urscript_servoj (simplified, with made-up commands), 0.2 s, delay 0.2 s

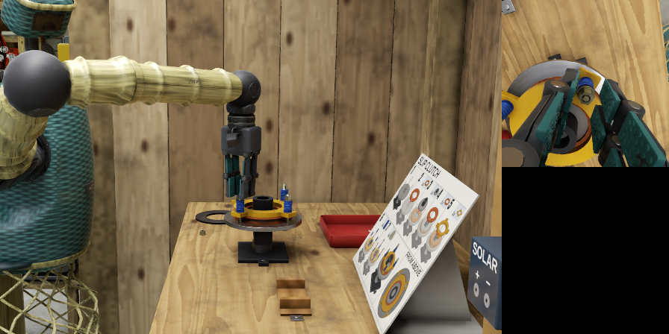R joints 130 51 61 112 -66 -85 169, 661 -237 177, 0 0 -100, -91 42 0, 25. Torso joints 498. Base. Camera 881 -1688 512, -13 97 -19, 99 14 1
servoj([2.2620, 0.8859, 1.0728, 1.9566, -1.1586, -1.4853, 2.9448])
rq_move(199)
set_torso([0.498])
set_base([0.000, 0.000, 0.0000])

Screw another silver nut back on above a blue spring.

servoj([2.1986, 0.9075, 1.1567, 1.9609, -1.1929, -1.5273, 2.1925])
set_base([0.000, 0.000, -0.0004])
